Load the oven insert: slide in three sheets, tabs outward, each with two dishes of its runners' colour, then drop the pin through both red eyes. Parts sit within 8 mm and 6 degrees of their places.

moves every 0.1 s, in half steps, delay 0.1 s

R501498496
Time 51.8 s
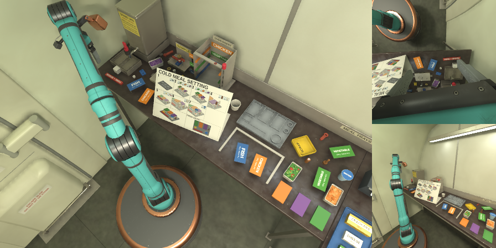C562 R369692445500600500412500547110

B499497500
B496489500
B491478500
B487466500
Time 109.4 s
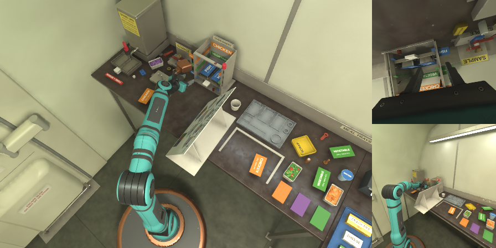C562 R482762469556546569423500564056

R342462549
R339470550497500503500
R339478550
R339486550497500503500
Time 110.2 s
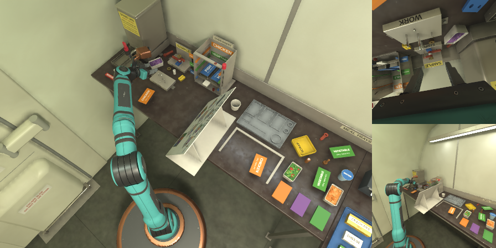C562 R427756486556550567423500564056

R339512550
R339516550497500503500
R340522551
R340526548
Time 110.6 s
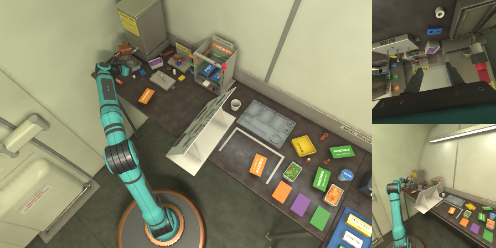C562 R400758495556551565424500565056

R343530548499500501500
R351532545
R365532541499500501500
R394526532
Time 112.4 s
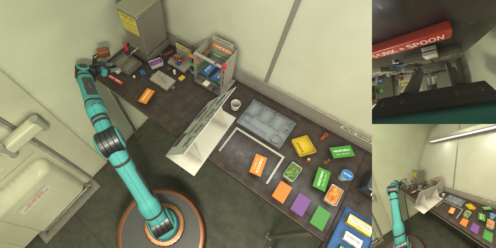C562 R363777509555553565424500565056

R506532502
R503518500
hold
hold
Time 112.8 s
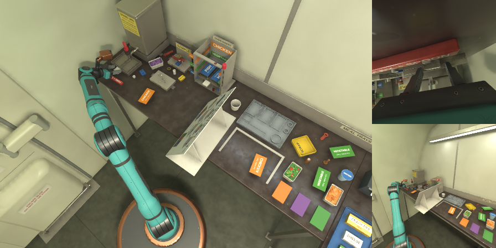C562 R364784510555553565424500565056

R503496497500500500460
R503496497500500500460
R501496499500500500460
R500496497501500501490
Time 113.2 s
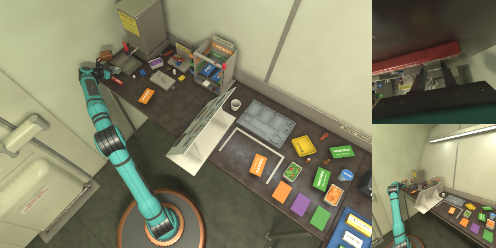C562 R364784510555553565424500565036

R500496497501502501490
R500496497500500500490
hold
R501496499500500500500
hold
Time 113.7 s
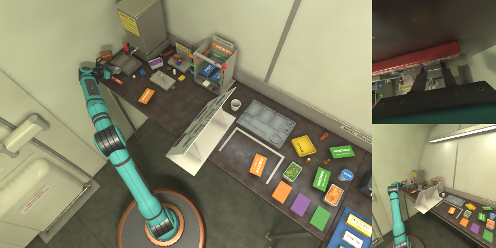C562 R364784510555553565424500565035

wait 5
R501496496
hold
hold
R491484486
R480476474
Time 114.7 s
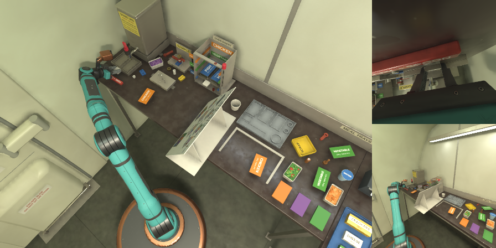C562 R364784510555553564424500565035

R465472455
R454476440
R449472437
R451460438
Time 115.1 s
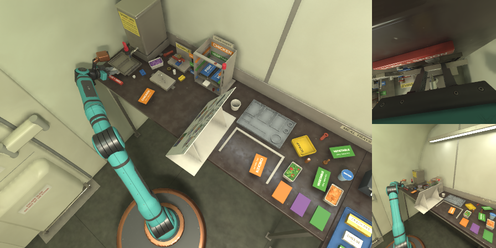C562 R359781505555553564424500565035

R461442441
R473432436
R495434418
R518442395
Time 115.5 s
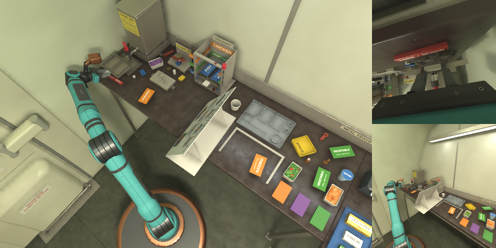C562 R352773495555553564424500565035

R536448372
R549450360
R564452359
R581454366500500500500
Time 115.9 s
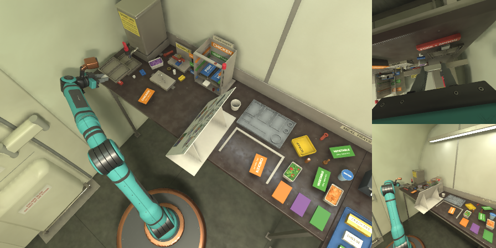C562 R356765476555553565424500565035

R609458388
R631462413
R650470443500500500500
R657476465
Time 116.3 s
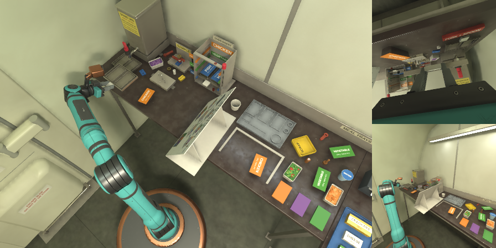C562 R372758456555553565424500565035

R662480483
R664480490
R664482493501498499500
R664482490
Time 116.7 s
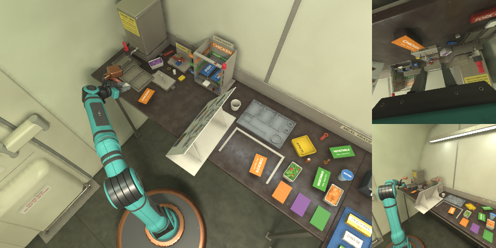C562 R399755452554553565424500564035

R665482486
R663484481
R663488476
R663490470
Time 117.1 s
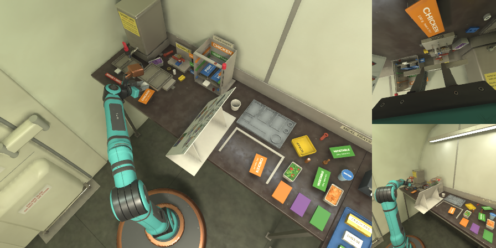C562 R426753451554553565423500563035

R664492463501500499500
R660494458
R657496452
R649498450
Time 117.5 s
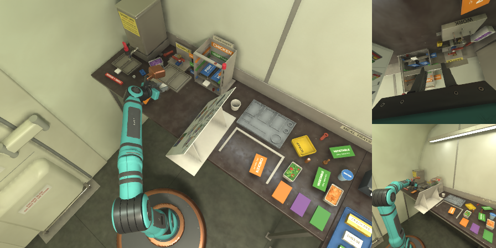C562 R453752446553553566422500563035

R632500451
R609500455
R580500464
R555498474
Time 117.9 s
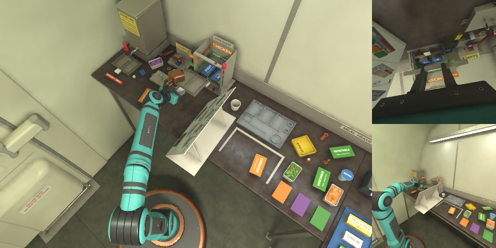C562 R476752438553553566422500563035

R532498485
hold
hold
hold
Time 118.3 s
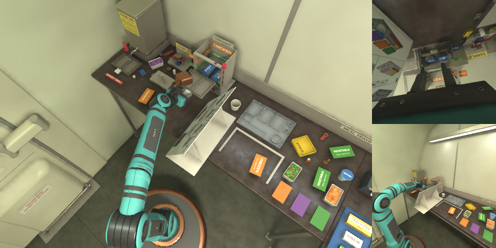C562 R484753435554553566423500563035

hold
hold
R499498499
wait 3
R509510508
R517522520
R527530532
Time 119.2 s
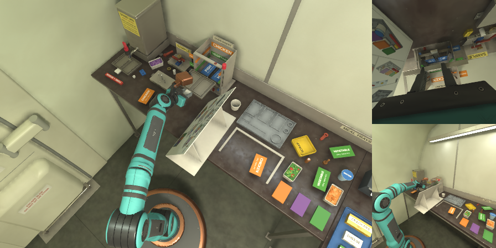C562 R484754435554553566423500563035

R532528539
R534518540
R535508542
R536502540
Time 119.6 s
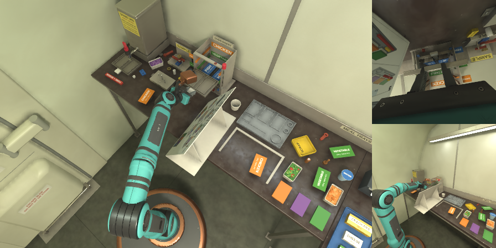C562 R489759442554553566423500563035

R536498540
R532500536
R526504531
R520508520
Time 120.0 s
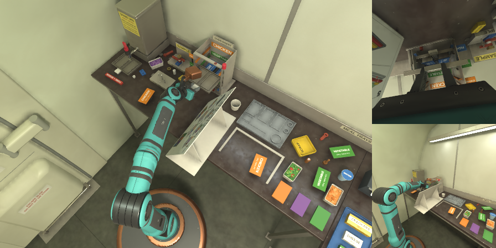C562 R495759449554553566423500563035

R511516512
R506518505
R503520503
R503518503
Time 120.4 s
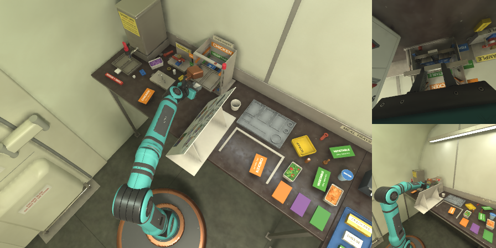C562 R497761452554551566423500564036

R501512501497498503517
hold
hold
hold
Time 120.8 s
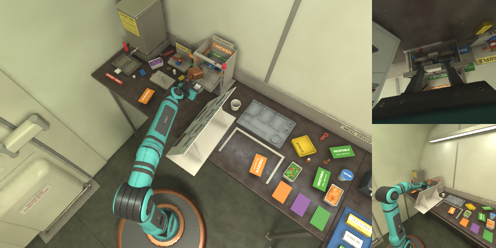C562 R498764452553552566422500563053

hold
hold
R492474485
R488450474500502500500
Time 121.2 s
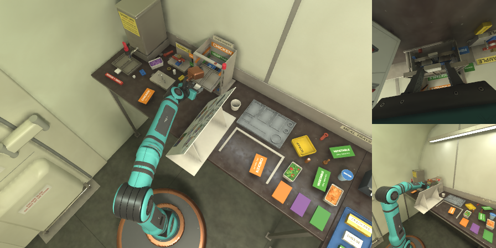C562 R498764452553553566422500563053

R503422460500504500500
R528408456500506500500
R562396451499508501500
R586386448499510501530
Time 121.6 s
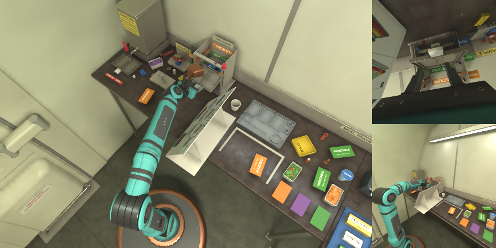C562 R499752446555553565424500565053

R599380443499512501500
R603378441500512500500
R603378441500512500500
R603378441500514500500
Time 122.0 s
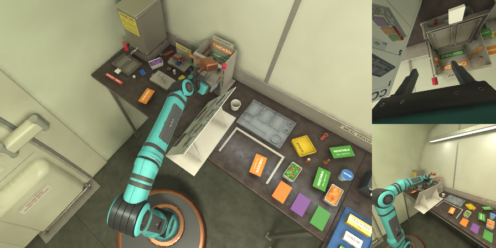C562 R515732437558554561428499569083

R605380438500514500500
R609386437499514501500
R618396433499516501500
R623406430499516501500
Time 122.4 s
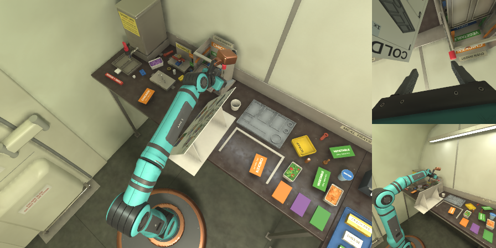C562 R533713427562555556433499574083

R629418427500518500500
R634428424500520500500
R637442421500520500500
R642456420499522501500
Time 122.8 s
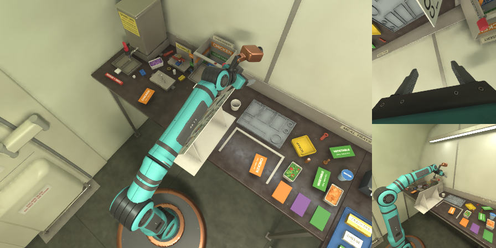C562 R555699415566556550441498581083

R645468417499522501500
R646480416499524501500
R648494414499524501500
R646504416499524501500
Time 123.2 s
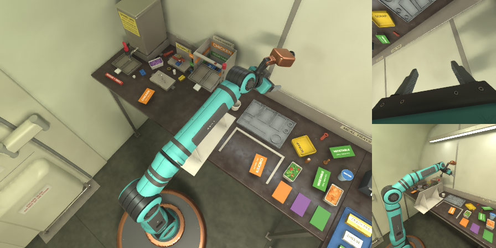C562 R579694402571558541451498587083

R646518416499522501500
R642530418497522500500
R639546418497522500500
R635560422497522500500
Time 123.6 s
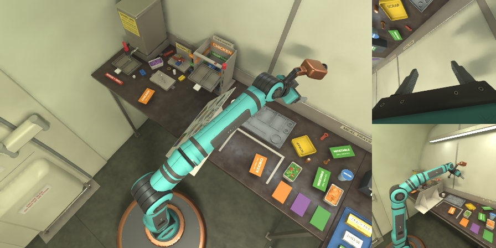C562 R604698388574559531462498593083

R630576425499520501500
R623588430499520501500
R613600432499518501500
R605608438497516500500
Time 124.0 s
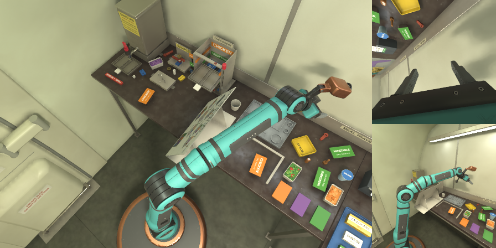C562 R626711376577560522473498596083

R598618440497516500500
R593622446499514501500
R590626446499514501500
R589626448500514500500
